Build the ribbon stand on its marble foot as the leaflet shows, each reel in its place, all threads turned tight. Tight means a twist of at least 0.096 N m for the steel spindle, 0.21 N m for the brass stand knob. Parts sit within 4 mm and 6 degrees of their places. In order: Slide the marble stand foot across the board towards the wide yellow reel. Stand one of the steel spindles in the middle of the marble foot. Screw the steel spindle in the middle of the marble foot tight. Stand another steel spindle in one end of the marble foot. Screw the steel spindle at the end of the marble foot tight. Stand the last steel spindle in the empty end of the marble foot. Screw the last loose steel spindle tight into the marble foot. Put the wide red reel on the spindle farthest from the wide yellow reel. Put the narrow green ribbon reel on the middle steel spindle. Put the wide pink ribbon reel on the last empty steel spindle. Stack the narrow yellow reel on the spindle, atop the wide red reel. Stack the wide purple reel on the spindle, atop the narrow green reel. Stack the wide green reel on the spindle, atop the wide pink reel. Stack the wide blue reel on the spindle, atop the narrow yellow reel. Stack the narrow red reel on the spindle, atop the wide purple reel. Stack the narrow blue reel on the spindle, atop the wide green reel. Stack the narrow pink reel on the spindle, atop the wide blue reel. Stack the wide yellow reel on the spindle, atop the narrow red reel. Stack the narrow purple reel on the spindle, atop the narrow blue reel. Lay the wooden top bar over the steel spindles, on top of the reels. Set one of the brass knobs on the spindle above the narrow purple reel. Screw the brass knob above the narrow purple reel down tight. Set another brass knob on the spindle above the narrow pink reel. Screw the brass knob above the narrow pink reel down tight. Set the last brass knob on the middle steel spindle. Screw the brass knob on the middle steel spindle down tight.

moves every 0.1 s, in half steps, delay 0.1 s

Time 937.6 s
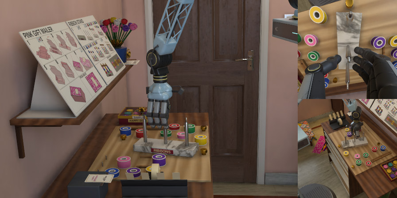C515 R509637673501600500460500408035t500469676i530528678m500528678r470528678e557470633

hold
hold
hold
R500500500t500502500i500498500m500498500r500498500
Rt500505500i500495500m500496500r500495500
Rm500496500
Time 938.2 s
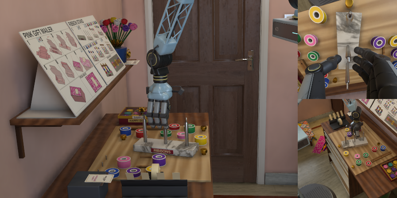C515 R509637673501600500460500408034t500470676i530527678m500527678r470528678e557470633

Rt500505500i500495500m500496500r500495500
Rt500505500i500495500m500496500r500495500
Rt500505500i500495500m500496500r500495500
Rt500505500i500495500m500496500r500495500
Rt500505500i500495500m500496500r500495500
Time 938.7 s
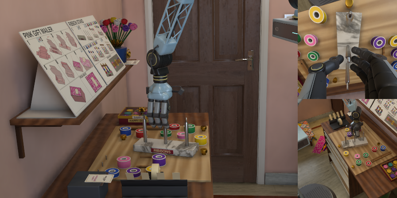C515 R509637673501600500460500408020t500478676i530519678m500521678r470520678e557470633

Rt500505500i500495500m500496500r500495500
Rt500505500i500495500m500496500r500495500
Rt500504500i500495500m500496500r500495500
Rt500504500i500495500m500496500r500495500
Rt500504500i500495500m500496500r500495500
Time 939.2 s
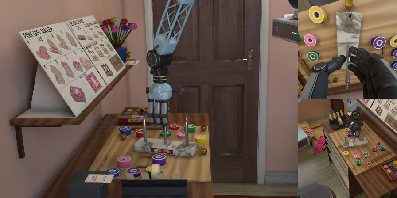C515 R509637673501600500460500408008t500484676i530512678m500515678r470513678e557470633

Rt500504500i500495500m500496500r500495500
Rt500504500m500496500
Rt500504500m500495500
Rt500504498i500497499m500498499r500498499
Rt500511494i500493496m500494497r500494497
Rt500514493i500491496m500493497r500493497
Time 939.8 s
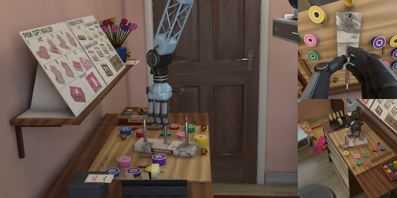C515 R509637673501600500460500408000t500489676i530508678m500511678r470506678e557470633

Rm500492497r500494498
R500498500500506500500
R501500503500526500500
R504500505500550500500t500512494
R506500506502574501500t500513494i500492497m500491497r500498499e507512476
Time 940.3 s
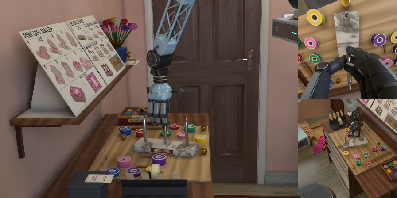C515 R509637673501600500449500414000t500492674i530505677m500511678r470500675e557471633

R509502505502588501500t500514492i500491496m500491496r500497498
R510500503500592500500t500516491i500491496m500489495r500496498
R510500503500590500500t500514493i500494497m500490496r500498499
R511500501500590500500t500515492i500495497m500488495
R512498500500590500500t500512494i500497499m500488496e514520464
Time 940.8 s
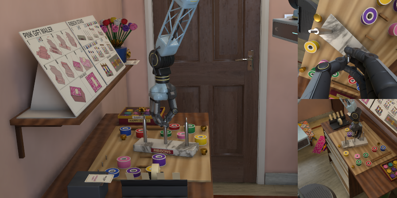C515 R511638675500600500403500476000t500496672i530498675m500513678r470496673e559475625

R511498497500582500500t500513493i500498499m500485495r500499500e518528453
R509498496500570500500e517524459
R507496495500552500500t500511494r500500501e510510478
R505496496497536501500t500507497i500504501m500485495r500502501e505502491
R502496497497520501500t500503499i500507503m500486496r500504502
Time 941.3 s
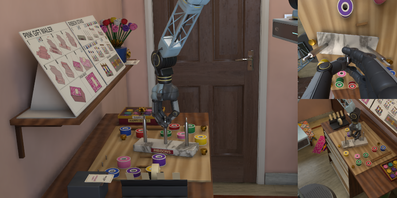C515 R513638674501600501407500537000t500500671i530493673m500516680r470496674e563481616

Rt500500501i500509503m500487496r500505502
Rt500497502i500511504m500488497r500506502
Rt500494503i500512504m500489497r500506502
Rt500493503i500513505m500490497r500505502
Rt500480506i500522507m500502500r500516504
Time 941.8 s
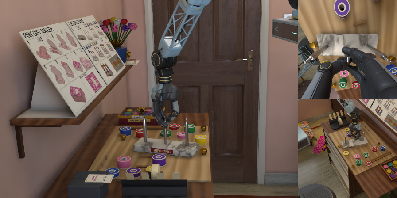C515 R514638674501600501409500542000t500501672i530493673m500517681r470503677e563482615

R499498497t500460507i500549508m500525500r500534504
Rt500444506i500558507m500533499r500549501
R501490498t500434505i500570506m500536497r500537499
R499476506499500502500t500451499i500551500
R498466508500494500500t500478497i500521497m500513498r500513498
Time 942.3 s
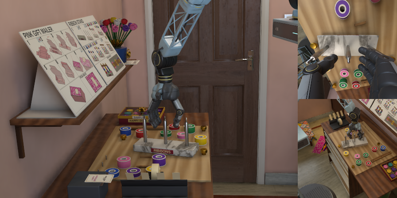C515 R514637674500600500409500542079t500450678i530550680m500552680r470551680e563481615

R492464514500480500500t500493499i500505499
R485468522500464500500i500499500r500505499
R480472535500450500500
R476474542500442500500
R477476544500438500500
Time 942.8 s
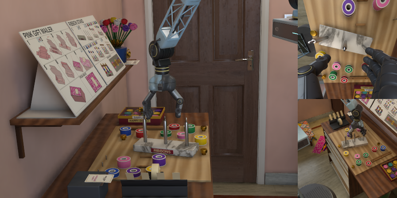C515 R510628680500600500401500514100t500437676i530561678m500560678r470560678e563475619

R478480543500438500500
R484486544499436502500
R490490542499434502500e482476556
R494492543499434502500
R498494543500436500500
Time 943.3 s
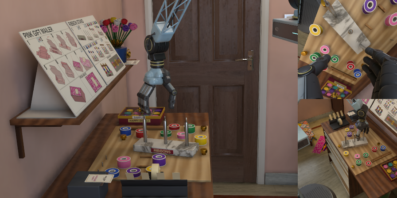C515 R506624691499600499410499455100t500437676i530561678m500560678r470560678e558469631

R502498540500436500500
R502502540499434502500
R497508542499434502500
R489514544499436502500
R476526542500438500500
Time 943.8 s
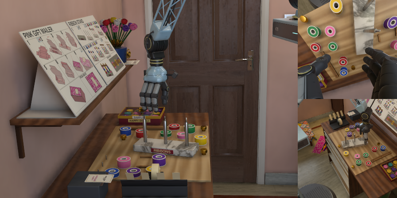C515 R505625702499600498452498412100t500437676i530561678m500560678r470560678e553466645

R465534540500442500500e474530561
R458544541500446500500e472544560
R451550541499448502500
R448554539499450502500
R449552537500452500500
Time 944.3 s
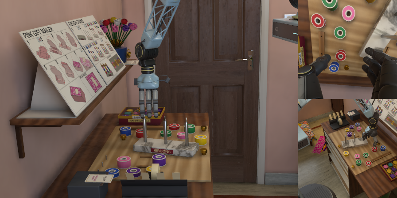C515 R494636713501600497502497400100t500437676i530561678m500560678r470560678e546476660

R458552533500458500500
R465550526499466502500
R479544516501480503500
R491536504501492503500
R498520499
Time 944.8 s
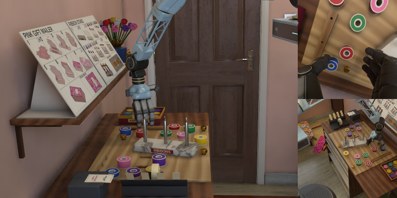C515 R485649719502600497532497405100t500437676i530561678m500560678r470560678e542492670

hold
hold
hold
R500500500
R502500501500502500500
